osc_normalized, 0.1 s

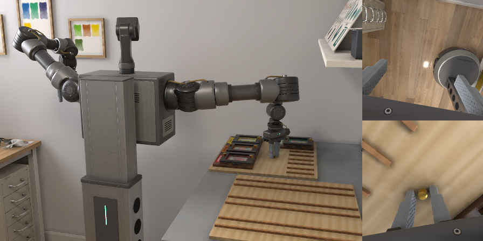R 404 -556 26, 0 0 -100, -84 55 0, 24. L 377 514 231, 0 0 -100, 0 -100 0, 110. Base. Camera -1501 -814 650, 91 34 -23, 35 -94 -1

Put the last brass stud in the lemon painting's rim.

[0.000, 0.000, 0.000, 0.000, 0.000, 0.000, 1.00, 0.000, 0.000, 0.000, 0.000, 0.000, 0.000, -1.00, 0.000, 0.000, 0.000]
